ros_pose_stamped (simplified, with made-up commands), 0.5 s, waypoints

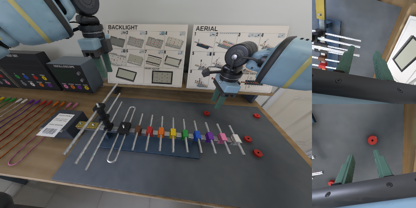R 597 -227 116, 0 1 -100, 100 0 0, 40. L 590 249 247, 0 -1 -100, 100 -1 0, 40. Base. Camera 210 9 429, 74 7 -67, 10 -99 0
right_pose: {position: {x: 0.5967, y: -0.2274, z: 0.1163}, orientation: {x: -0.709, y: -0.706, z: -0.003, w: 0.000}}
right_gripper: {position: 0.0398}
left_pose: {position: {x: 0.5897, y: 0.2492, z: 0.2465}, orientation: {x: 0.711, y: 0.704, z: -0.002, w: 0.005}}
left_gripper: {position: 0.0398}
base: {forward: 0.0000, left: 0.0000, turn_left: 0.000}

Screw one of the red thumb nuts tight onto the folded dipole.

right_pose: {position: {x: 0.5969, y: -0.2280, z: 0.1161}, orientation: {x: -0.709, y: -0.706, z: -0.004, w: 0.001}}
left_pose: {position: {x: 0.5897, y: 0.2484, z: 0.2466}, orientation: {x: 0.711, y: 0.703, z: -0.002, w: 0.004}}
base: {forward: 0.0112, left: -0.0807, turn_left: 0.000}
